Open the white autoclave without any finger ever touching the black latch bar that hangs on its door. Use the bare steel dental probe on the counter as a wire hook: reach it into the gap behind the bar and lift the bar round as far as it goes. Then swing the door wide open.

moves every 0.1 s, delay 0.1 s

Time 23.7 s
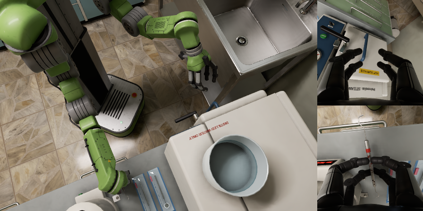C572 R459767247495600499594505534001t518492627i518509629m482510643r482501637e427712317 L551702340540579454570506571037t518526647i518474647m482474647r482526647e479698411

R500504502 L506495493505517499500
L507495492504517500500
L508497492504517501500
L509501491503516501500
L509504491502514501500
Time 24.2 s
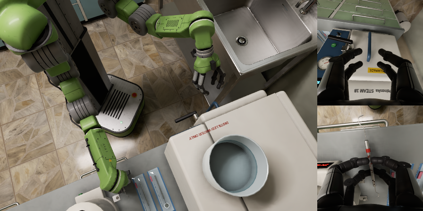C572 R459770247495600498594505534001t518492627i518509629m482510643r482501637e427714317 L554700335525583451589500546037t518526647i518474647m482474647r482526647e488690407

L506506493501509501500
L503505497
L500503500
hold
hold
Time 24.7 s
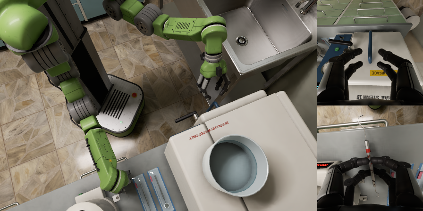C572 R459770247495600498594506534001t518492627i518509629m482510643r482501637e427714317 L557703331517585450594501533037t518526647i518474647m482474647r482526647e493687405

hold
hold
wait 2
R500498503 L499498503
hold
hold
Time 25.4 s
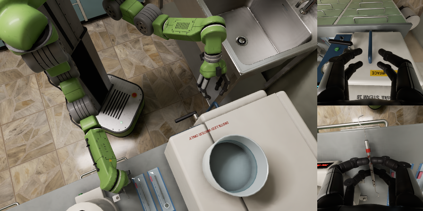C572 R459770247495600498594505534001t518492627i518509629m482510643r482501637e427714317 L557703331517585450594501533037t518526647i518474647m482474647r482526647e492687405

hold
hold
Rm500514503r500484507
hold
R499499501r500483507
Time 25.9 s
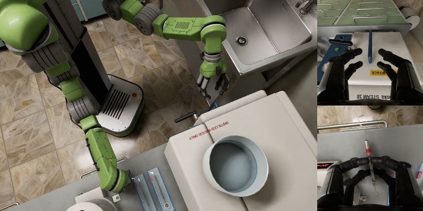C572 R459770248495600498594505534001t518492627i518509629m482514644r482496640e427714318 L557703332517585450594501533037t518526647i518474647m482474647r482526647e492687405

Rr500484505
hold
hold
hold
hold
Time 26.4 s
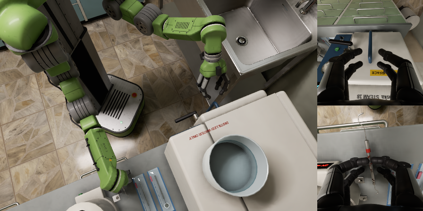C572 R459770248495600498594505534001t518492627i518509629m482524646r482477647e427714317 L557703332517585450594501533037t518526647i518474647m482474647r482526647e492687405

hold
R500501501t500495503i500501502m500515494r500485493
R499503501
R499506502m500511494
R499508502t501498501m500502494r500497494
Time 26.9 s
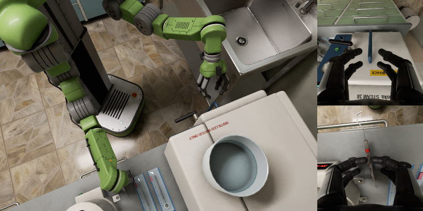C572 R459770248495600498594505534006t518488630i518510631m482533642r482467642e427714317 L557703332517585450594501533037t518526647i518474647m482474647r482526647e492687405

R500507501m500498493r500502493
R499506501t500498500m500496494r500503494
R499504501t500497500m500496495r500504495
Rt500495499m500496496r500504496
Rt500495500m500496498r500504498
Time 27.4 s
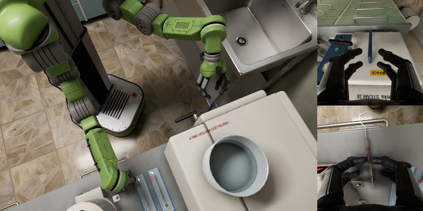C572 R459773248495600498594505534008t518484631i518508629m482532632r482468632e427715317 L557703332517585450594501533037t518526647i518474647m482474647r482526647e492687405

Ri500502502m500496499r500504499
Rt500498500m500495500r500505500
Rm500495500r500505500
Rt500499500m500495500r500505500
R499499501t500493500i500523502m500501500r500499500 L499501500
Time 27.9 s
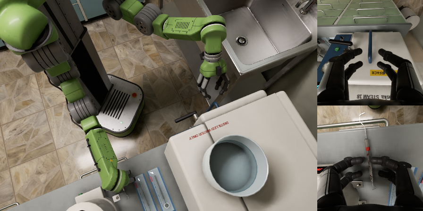C572 R459774248495600498594505533013t519479630i518508628m482525630r482474631e427715317 L557703332517585450594501533037t518526647i518474647m482474647r482526647e492687405

R499496501i500527502m500503500r500497500 L500504498
R499490501i500527501e501500500 L501510495e500499498
R500482501i500507500 L503516492
R504476505499500498500i500497500 L503520490
R512473511496500496500i500493500 L503520489
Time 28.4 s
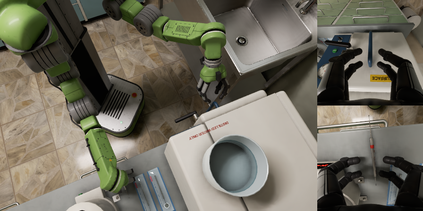C572 R460768248495600498594505533046t519472631i518534631m482528631r482472631e427715317 L558708328517585450594501533037t518526647i518474647m482474647r482526647e492687404

R513471514492500494500 L503519490
R504470515490499492500 L503515493
R497473513491499492500 L502511495
R495480508494500494500 L500507497
R497488504497500497500
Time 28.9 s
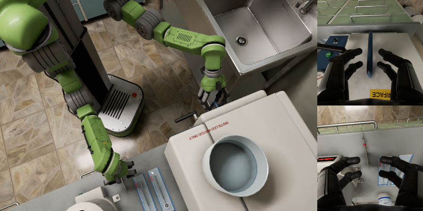C572 R463754254508598483594499534040t519472631i518528631m482528631r482472631e422715328 L560717324517585450594501533037t518526647i518474647m482474647r482526647e493690402

R499495502499500499500 L500500500
hold
L500500501
hold
Lt500495500i500505500m500505500r500495500
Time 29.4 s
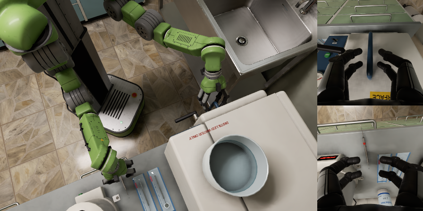C572 R463752254509598481594497534040t519472631i518528631m482528631r482472631e421716330 L560718323517585450594501533037t518526647i518474647m482474647r482526647e493690401

hold
Lt500495500i500505500m500505500r500495500
Lt500495500i500505500m500505500r500495500
Lt500495500i500505500m500505500r500495500
Lt500495500i500505500m500505500r500495500
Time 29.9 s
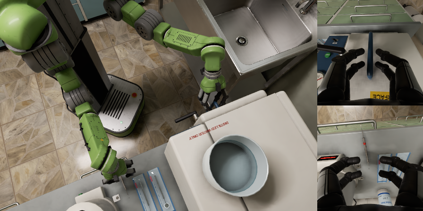C572 R463752254509598481594497534040t519472631i518528631m482528631r482472631e421716330 L560718323517585450594501533023t518519647i518480647m482480647r482520647e493690401

Lt500495500i500505500m500505500r500495500
Lt500495500i500505500m500505500r500495500
Lt500495500i500505500m500505500r500495500
Lt500495500i500505500m500505500r500495500
Lt500495500i500505500m500505500r500495500
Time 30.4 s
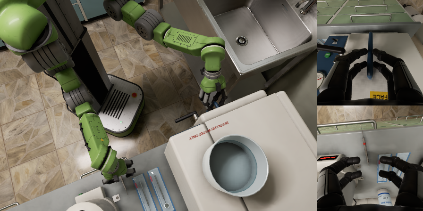C572 R463752254509598481594497534040t519472631i518528631m482528631r482472631e421716330 L560718323517585450594501533008t518511647i518487647m482487647r482513647e493690401

Lt500495500i500505500m500505500r500495500
Lt500495500i500505500m500505500r500495500
Lt500499499i500502499m500502499r500498499
L499499503500501500500t500491496i500514494m500513494r500487494
L499499505500502500500t500480489i500529483m500528483r500472483
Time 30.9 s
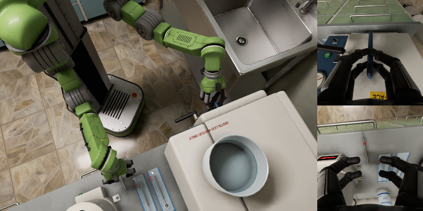C572 R463752254509598481594497534040t519472631i518528631m482528631r482472631e421716330 L560718323517585450594501533000t518506647i518492647m482493646r482507646e493690401

L499499509501504500500t500477487i500532480m500532480r500468480
L499499514501507500500t500485492i500523488m500522488r500478488
L499499520501511501500t500492496i500513494m500512494r500488494
L499500529501513502500t500500499i500503499m500502499r500498499e509502511
R499497504 L500499533501515501500e512503511
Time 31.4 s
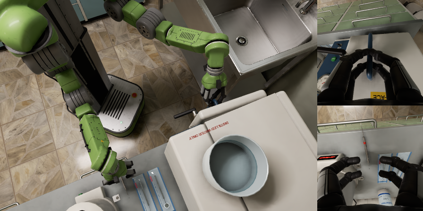C572 R463753253509598482594497534040t519472631i518528631m482528631r482472631e421716330 L560718328510586449598501520000t518505646i518494646m482494646r482505646e495690403

L503498531501516501500i500502498m500502498r500498498e514498509
L506499527501517502500
R500501499 L507501525501517502500
L508500524501517501500t500498499i500503499
L509499525501516501500
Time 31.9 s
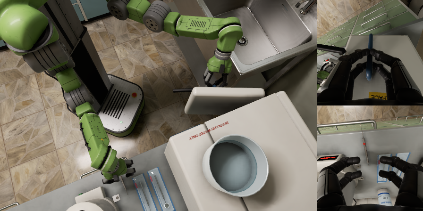C572 R463752254509598481594498534040t519472631i518528631m482528631r482472631e421716329 L562718344492586450599503490000t518506646i518493646m482493646r482506645e501688409

L511499526501516501500
Re499492502 L513499526501517501500e513488502
L514499525501517502500r500497499
L516499522501517502500
L515500519501515501500m500504499
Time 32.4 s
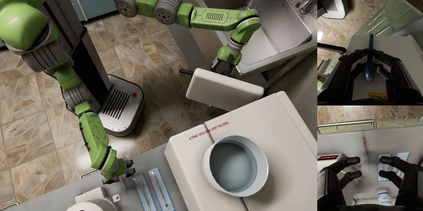C572 R463752254509598482594497534040t519472631i518528631m482528631r482472631e421714330 L569718356475586457592507461000t518506646i518493646m482493646r482506645e512679412

R499499500 L512499515500512501500e521480500
L508499511500509501500e516488499
L505498507500506500500e510492499
Re501496500 L502497505e506495499
Le503499499
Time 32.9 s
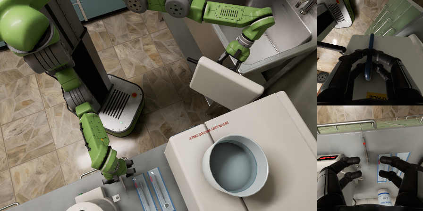C572 R463752254509598481594497534040t519472631i518528631m482528631r482472631e421715330 L574718362466586462583508445000t518506646i518493646m482493646r482507645e522668412

hold
Li500504499
hold
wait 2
L498500501
hold
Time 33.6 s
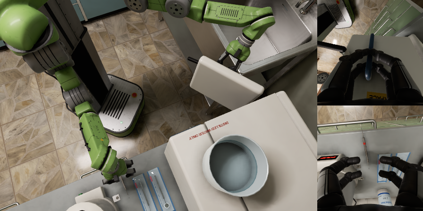C572 R463752254509598481594498534040t519472631i518528631m482528631r482472631e421714330 L575718362466586462583508445000t518506646i518493646m482493646r482507645e523668412

Lt500497499
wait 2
Lt500499499i500502499m500502499r500498499
Lt500507500i500494500m500495500r500505500
L498499501t500514501i500486501m500487501r500513501
Lt500515501i500485501m500485501r500515501
hold
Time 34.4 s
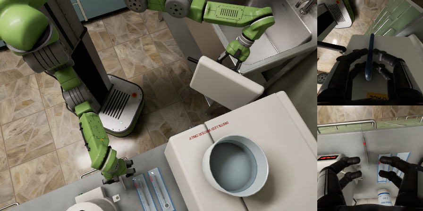C572 R463752254509598481594498534040t519472631i518528631m482528631r482472631e421714330 L574718362466586462583508445009t518513646i518488646m482489646r482511646e522668412

Lt500504500
Lm500498500r500502500
hold
L499498502t500499500i500501500
L500495503m500501500r500499500e502497499
L501490505e504496500
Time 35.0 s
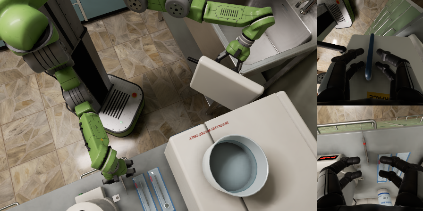C572 R463752254509598481594498534040t519472631i518528631m482528631r482472631e421714330 L574718362466586462583508445029t518522647i518478647m482478647r482522646e523668412

Re501500499 L503485507e506495501
L504481508e507491502
L505478509e507484502
L504475509e506482502
L501470509500500498500
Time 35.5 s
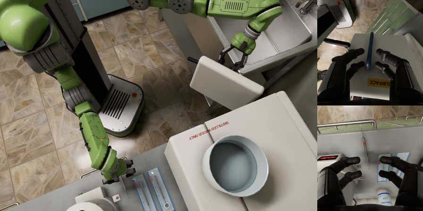C572 R463752254509598482594498534040t519472631i518528631m482528631r482472631e421714330 L578708366466586462583508445027t518521647i518479647m482479647r482521646e525664413

L496464507501498494500
L489457506501496490500
L481455501500495486500
L475459496500495484500
L470466489500495484500
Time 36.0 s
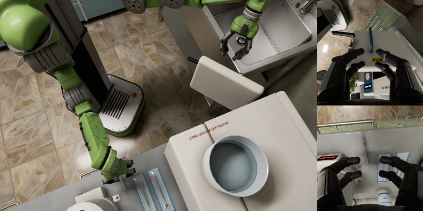C572 R463752254509598481594498534040t519472631i518528631m482528631r482472631e421714330 L574688368485591461587493450027t518521647i518479647m482479647r482521646e517659416

Re501499499 L468471483499495483500e464513494
Re501498499 L466478476499495483500e463515490
L463484470499495484500
L462493466500496484500
L462503463501497483500
